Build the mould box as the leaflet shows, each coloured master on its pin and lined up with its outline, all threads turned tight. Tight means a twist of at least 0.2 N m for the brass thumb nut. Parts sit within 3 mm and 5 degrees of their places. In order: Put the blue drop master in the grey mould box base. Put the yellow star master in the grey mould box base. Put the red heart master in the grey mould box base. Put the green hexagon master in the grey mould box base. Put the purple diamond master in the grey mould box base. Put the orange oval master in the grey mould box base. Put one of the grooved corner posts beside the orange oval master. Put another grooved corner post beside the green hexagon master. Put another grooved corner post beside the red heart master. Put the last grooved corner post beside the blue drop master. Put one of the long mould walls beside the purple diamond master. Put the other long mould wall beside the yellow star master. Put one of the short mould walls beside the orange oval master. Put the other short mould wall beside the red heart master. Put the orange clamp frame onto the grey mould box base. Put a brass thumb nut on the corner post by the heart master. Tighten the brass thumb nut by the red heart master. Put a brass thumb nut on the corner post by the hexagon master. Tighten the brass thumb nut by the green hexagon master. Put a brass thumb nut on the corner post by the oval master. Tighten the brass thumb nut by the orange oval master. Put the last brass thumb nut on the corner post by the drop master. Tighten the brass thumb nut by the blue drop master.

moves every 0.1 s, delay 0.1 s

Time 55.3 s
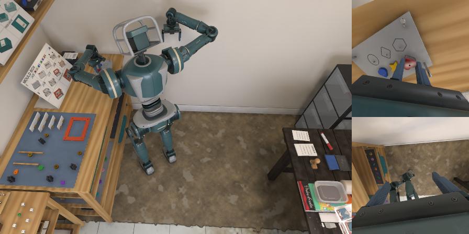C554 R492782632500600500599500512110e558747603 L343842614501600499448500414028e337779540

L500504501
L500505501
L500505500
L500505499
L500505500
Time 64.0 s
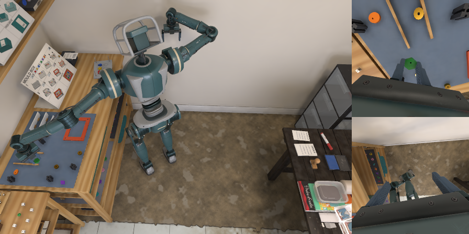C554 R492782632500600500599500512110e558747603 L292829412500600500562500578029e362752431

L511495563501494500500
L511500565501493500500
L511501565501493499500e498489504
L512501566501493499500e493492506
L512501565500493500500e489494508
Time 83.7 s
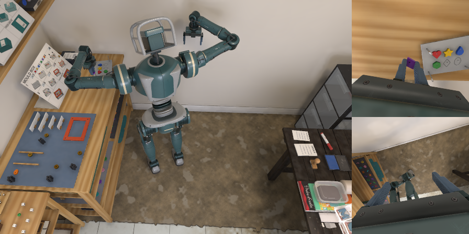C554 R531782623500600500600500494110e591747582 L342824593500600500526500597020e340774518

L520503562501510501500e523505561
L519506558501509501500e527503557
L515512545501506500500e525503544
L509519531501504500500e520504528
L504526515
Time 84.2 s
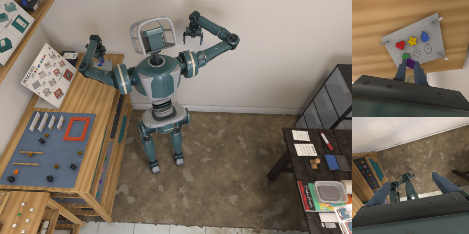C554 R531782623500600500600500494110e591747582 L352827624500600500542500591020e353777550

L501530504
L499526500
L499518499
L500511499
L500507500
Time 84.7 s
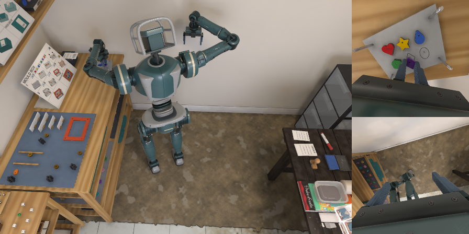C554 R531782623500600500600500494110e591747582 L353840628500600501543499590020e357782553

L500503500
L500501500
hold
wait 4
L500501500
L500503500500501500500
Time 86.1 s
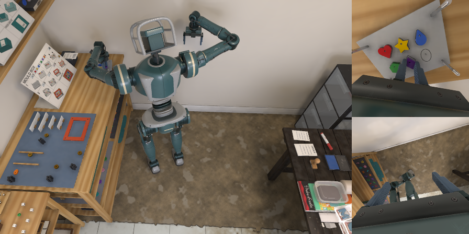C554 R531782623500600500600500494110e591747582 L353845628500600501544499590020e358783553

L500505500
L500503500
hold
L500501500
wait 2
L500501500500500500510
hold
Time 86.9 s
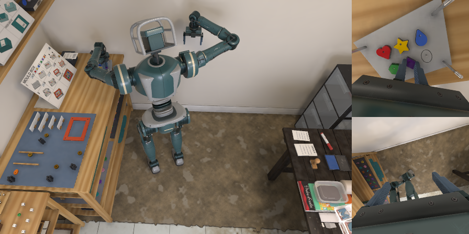C554 R531782623500600500600500494110e591747582 L353846628500600501544499590020e358784553

hold
hold
L500493500
L500481500
L500470500
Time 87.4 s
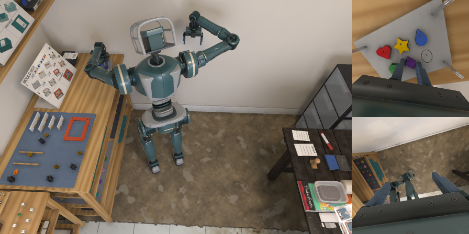C554 R531782623500600500600500494110e591747582 L353845628500600501544499590030e358784553

L500462500
L497463494
L491472483
L484483469500501500497
L477491454499502499500
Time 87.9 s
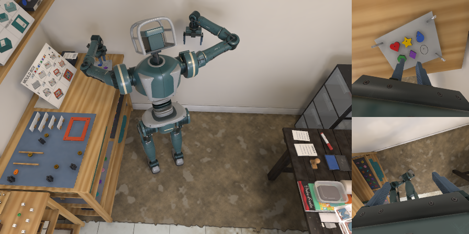C554 R531782623500600500600500494110e591747582 L352828625499600501544499590030e353777549

L472496445499503499500
L471499442500503499500
L471499442500503500500
L470499442499503500500
L470499442499503499500
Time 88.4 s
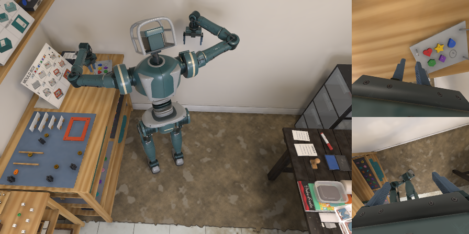C554 R531782623500600500600500494110e591747582 L337825595500600501548499587027e340774520

L471500443500503499500
L471500443500503500500
L472499444499503500500
L476499452499502500500
L482499464
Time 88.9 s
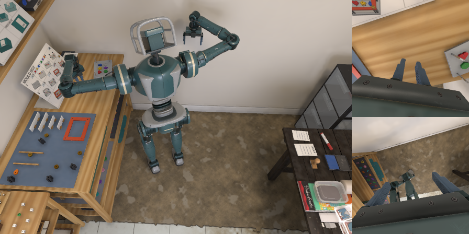C554 R531782623500600500600500494110e591747582 L321825563500600500554500584027e340763491

L488500477500501500500
L495500490
hold
hold
hold
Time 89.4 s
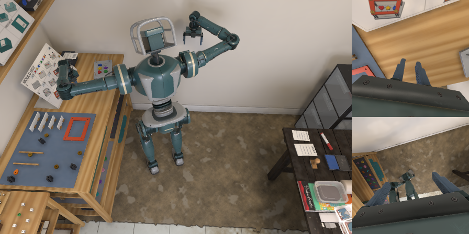C554 R531782623500600500600500494110e591747582 L316824553500600500555500584027e342758483

B499501500
B495506500
B490512500
B485518500
B481524500
B477528500
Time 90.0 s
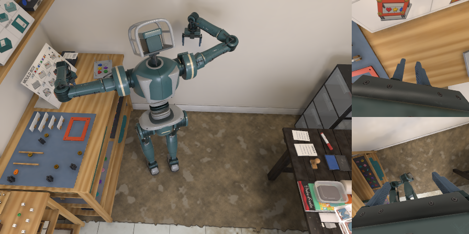C554 R528782617500600500600500494110e588747577 L313824547500600500555500584027e339758478

B475531501
B473533501
B472534500
B473534500
B474532501
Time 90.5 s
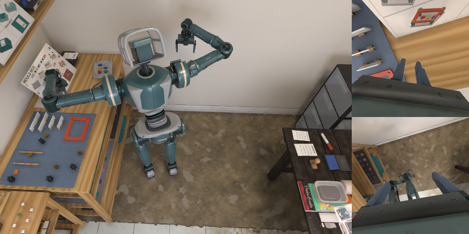C554 R516782598500600500600500494110e576747558 L301824528500600500555500584027e327758459

B476529501
B479526500
B483521500
B488515500
L500500501 B493509500
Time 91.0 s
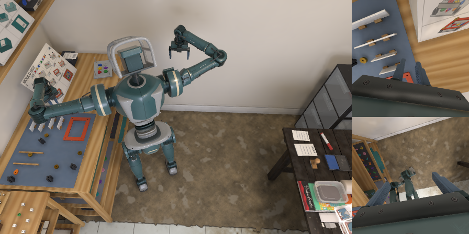C554 R505782581500600500600500495110e566747541 L291824511500600500555500584027e317758441

hold
hold
L499500499 B500500500
L495500489500499500500
L489500476500496500500
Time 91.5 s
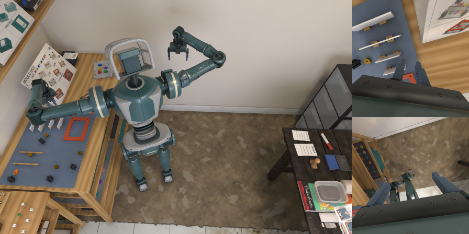C554 R504782579500600500600500495110e564747539 L289824508500600500555500584027e315758439

L481500462500494500500
L476500451500492500500
L473501444500489500500
L471501442500487500500
L471500442500487500500
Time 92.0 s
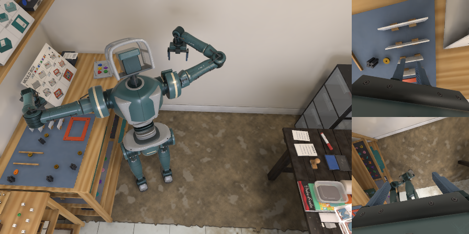C554 R504782579500600500600500495110e564747539 L278825486500600500543500590027e321749428

L472500441500487500500e509494486
L472501441499487500500
L472501442499487500500
L472503443500488500500
L473506445500489501500
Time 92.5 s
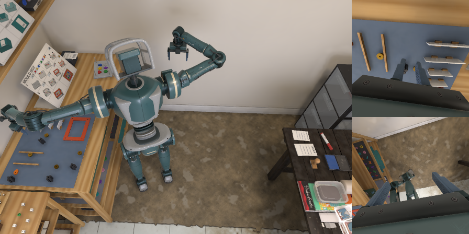C554 R504782579500600500600500495110e564747538 L263825454501600500518500598027e325745422

L479512456499491501500
L485516469499494500500
L491517484
L497515495
L500511499500499501500
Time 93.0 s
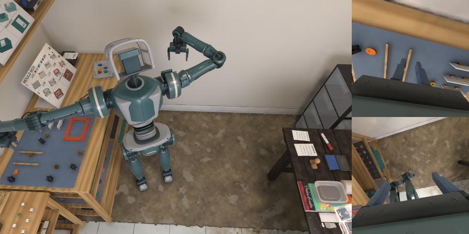C554 R504782579500600500600500495110e564747539 L252832433501600500504500600027e322751425

L500506500
L500503501
hold
hold
hold
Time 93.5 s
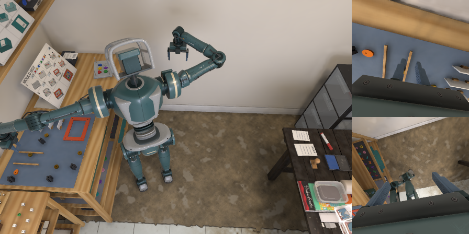C554 R504782579500600500600500495110e564747539 L252835433500600500503500600027e321752426

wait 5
L500486495500498500513
L500474488500496500500
L500476471500493500500e507495489
L499487458500491500500e505503491
L499503459500491500500
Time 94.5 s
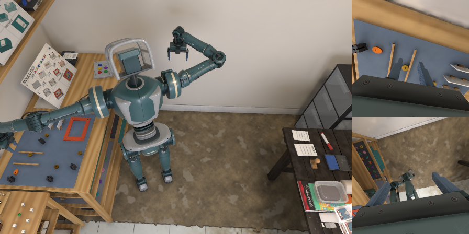C554 R504782579500600500600500495110e564747539 L252827426500600500497500600040e323749423

L499516469500493500500
L499518484
L499515495499499500500
L499511499
L500507500
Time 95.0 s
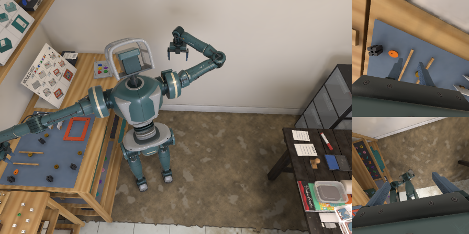C554 R504782579500600500600500495110e564747539 L252833412500600500487500599040e322755424

L500503500
hold
hold
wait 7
L501501500
hold
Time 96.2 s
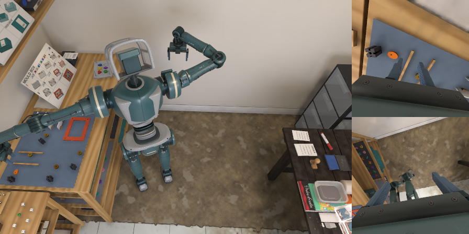C554 R504782579500600500600500495110e564747539 L252835412500600500487500599040e322756425

hold
hold
L500491500500516500500
L501482501500533499500
L503480502500541499500
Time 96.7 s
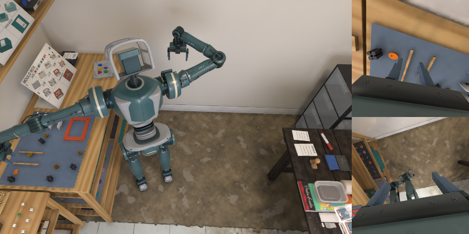C554 R504782579500600500600500495110e564747539 L252833412500600500504500600040e322755424

L503483505500542500500
L505486508500541500500
L506488510500536499500
L504493507500521499500
L502498503
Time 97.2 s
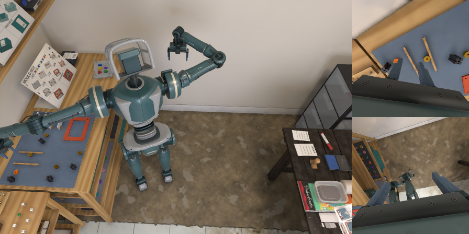C554 R504782579500600500600500495110e564747539 L254824416500600500569500572040e326749419

hold
hold
B499500500
B491504500
B477509501
B464514501
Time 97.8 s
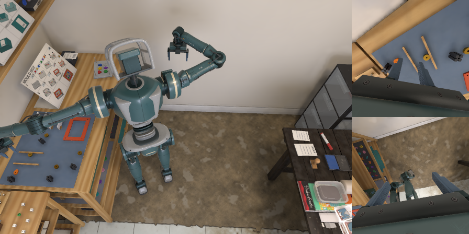C554 R504782578500600500600500495110e564747537 L255824415500600499570500571040e326748417

B459517501
B462516501
B473511501
B489504500
hold
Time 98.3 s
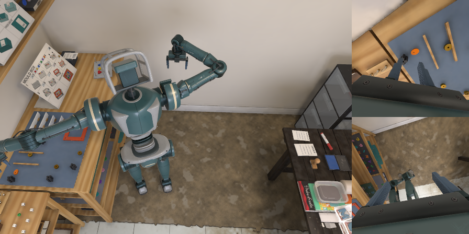C554 R502782556500600501600500495110e563747517 L254824393500600500570500571040e326749396

hold
hold
hold
hold
hold
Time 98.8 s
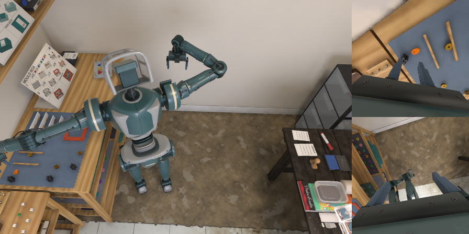C554 R502782557500600500600500495110e563747517 L254824394500600500570500571040e326749396

hold
hold
L503506506500520500500
L506511512500539500500
L506515511500547499500
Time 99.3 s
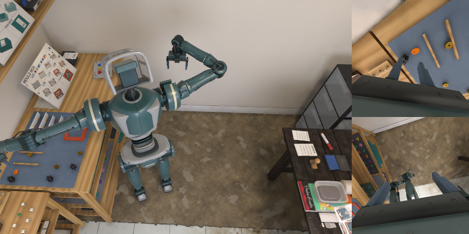C554 R502782557500600500600500495110e563747517 L255825395500600500578500562040e326748395

L504517506500547499500
L501518503500535500500
L500516501500521500500
L500512501500510500500
L500507500
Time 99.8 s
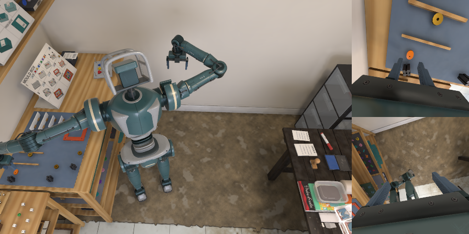C554 R502782557500600500600500495110e563747517 L256834398500600500600500497040e326751395

L500503500
hold
hold
hold
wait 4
L500511500
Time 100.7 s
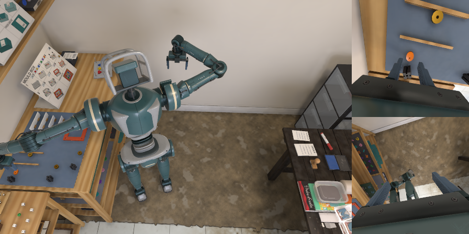C554 R502782557500600500600500495110e563747517 L256836398500600500600500494040e325752396

L499521500
L498523501e494513507
L499520500
L499514500500501500500
L500509500
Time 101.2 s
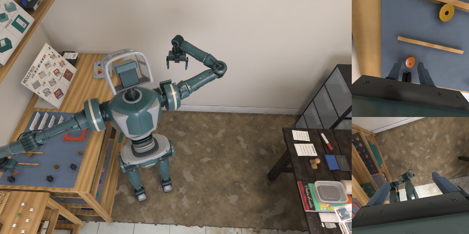C554 R502782557500600500600500495110e563747517 L256846398500600500600500494040e323757399

hold
L500501499
hold
hold
L500500500500500500460
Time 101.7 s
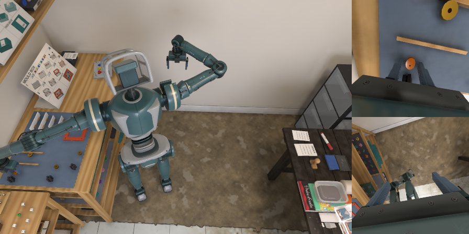C554 R502782557500600500600500495110e563747517 L256848398500600500600500494040e322758400

hold
hold
hold
hold
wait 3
L500489500
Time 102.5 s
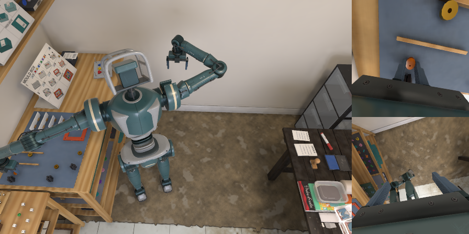C554 R502782557500600500600500495110e563747517 L256848398500600500600500494022e322758400

L501476501
L503463503501502500500
L505457509501505500500
L512462524500509499500
L520473540500513499500e514483487
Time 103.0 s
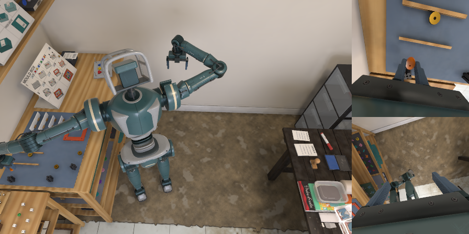C554 R502782557500600500600500495110e563747517 L257833400500600500599500490022e327751394

L526485551500517500500
L528494555501519500500
L529499557500520499500
L529500557500521499500
L530500557501523499500e494504506
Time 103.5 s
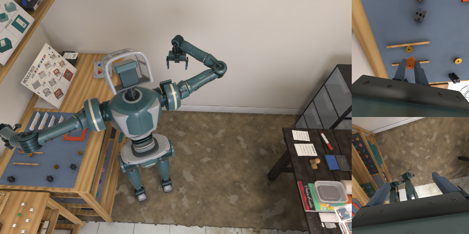C554 R502782557500600500600500495110e563747517 L271825427500600499591500459022e331743391

L530499557501523499500
L529499557500522500500
L529500557500522500500
L529500557501521500500
L529500556500520499500
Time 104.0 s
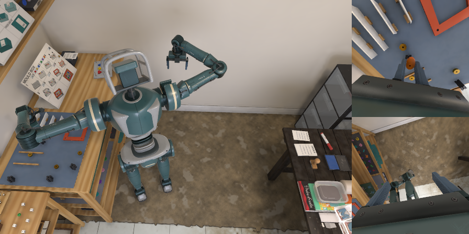C554 R502782557500600500600500495110e563747517 L287824458500600500565500424022e325747398

L529500555500518499500
L527500552500515500500
L522499541500510500500
L515499529501507500500
L507500515
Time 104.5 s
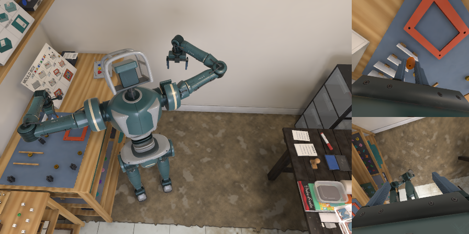C554 R502782557500600500600500495110e563747517 L302824486500600499539499408022e315757414

hold
L500500500
hold
B501500500
B506497500
L500500500 B514493500
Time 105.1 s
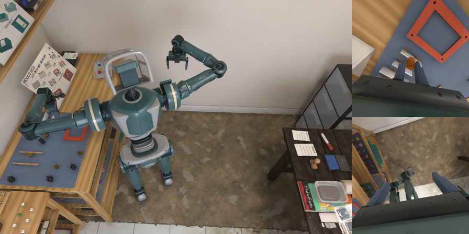C554 R502782557500600500600500495110e563747517 L304824490500600500536500407022e314759417

B524488500
B534483500
B542478500
B548475499
B553473499
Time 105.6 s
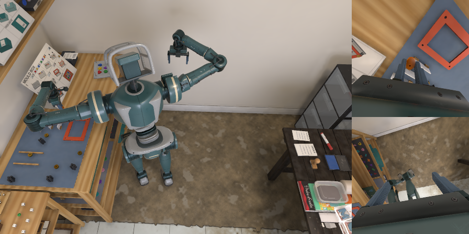C554 R504782573500600500600500495110e565747533 L306824506500600500536501407022e316759433

B556472500
B557471500
B556471500
B554472499
B551475499
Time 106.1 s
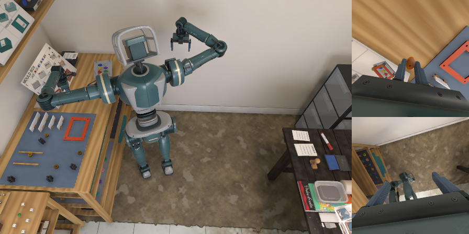C554 R509782608500600500600500495110e569747567 L310824541500600500536500407022e321759468

B545478500
B537481500
B529485500
B520490500
B509495500
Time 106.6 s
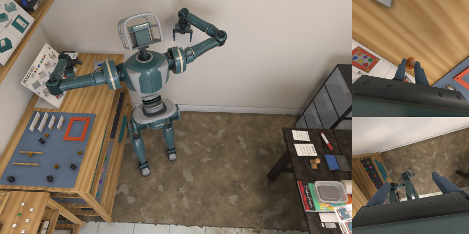C554 R512782634500600500600500495110e573747593 L313824568500600500536500407022e324759494

hold
hold
hold
hold
hold
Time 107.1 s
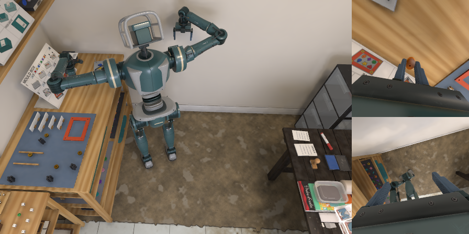C554 R513782636500600500600500495110e573747596 L314824570500600500536500407022e324759496

hold
L506500510
L512500523500501500500
L519501536500503500500
L525501547500504500500
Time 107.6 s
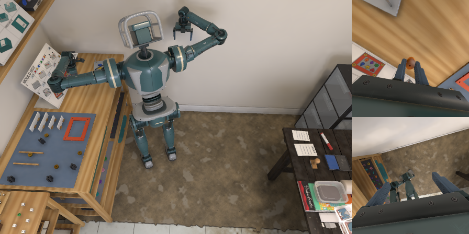C554 R513782636500600500600500495110e573747596 L316824575500600500535500406022e323761500

L529501553500504501500
L531500555500504501500
L531500555500505500500
L531501555501505500500
L531501555501505500500
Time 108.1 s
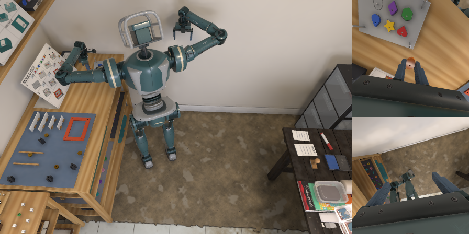C554 R513782636500600500600500495110e573747596 L332824603500600500527500404022e322774529

L530501555500505501500
L529504554500505501500
L528507550501504500500
L521513537501503500500
L513519523
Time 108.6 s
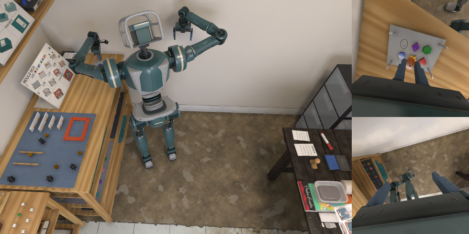C554 R513782636500600500600500495110e573747596 L348826633499600500519500402022e334778560

L505526511
L501529502
L500524499
L500516499
L500510500
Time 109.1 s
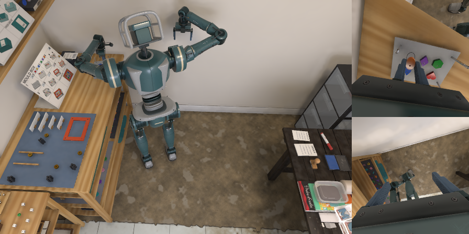C554 R513782636500600500600500495110e573747596 L351839639499600500518500402022e339783565

L500506500
L500503500
hold
hold
hold
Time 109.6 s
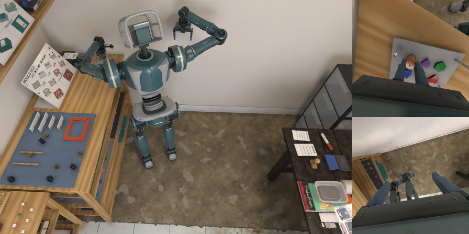C554 R513782636500600500600500495110e573747596 L351842639499600500518501402022e339784565

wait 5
L499501500
L499503499
L500505499
L500505500
L500505500
L500505500
